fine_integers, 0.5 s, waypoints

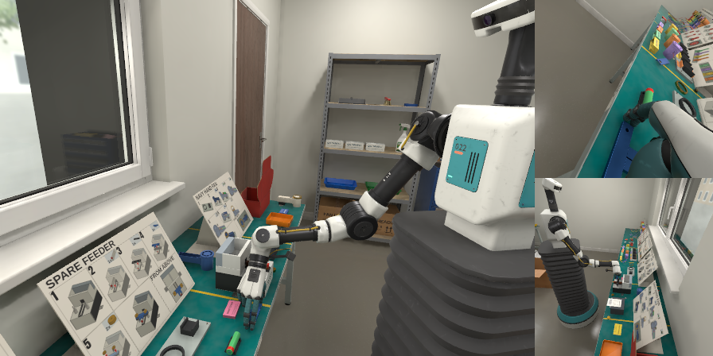R 484 -231 763, 1 2 -100, 43 90 3, 96, tips 15 -12 123, 23 106 124, 7 105 125, -10 43 56, -22 42 51. Base. Camera 619 530 1424, -19 -94 -27, -98 19 4
48414,-23102,76269,6876,30569,384,9600,1469,-1228,12273,2348,10561,12395,682,10492,12517,-1006,4316,5555,-2197,4217,5058,0,0,0

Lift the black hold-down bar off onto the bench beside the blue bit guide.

46342,-22668,86996,8216,30271,289,9600,1494,-1325,12243,2342,10599,12379,680,10586,12510,-998,4043,6354,-2102,3951,5634,-16,2,-5
